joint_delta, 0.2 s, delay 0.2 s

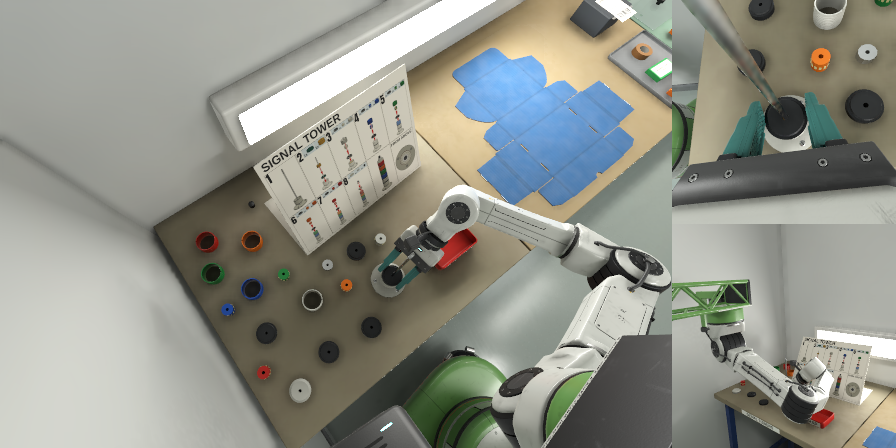R joints 102 71 -108 115 -71 72 -81, 603 -77 71, 1 70 -71, 100 -2 -1, 48. Torso joints 355. Base. Camera 602 138 860, 22 -25 -94, -70 -72 2

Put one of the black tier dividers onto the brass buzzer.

R500501500501500500501516
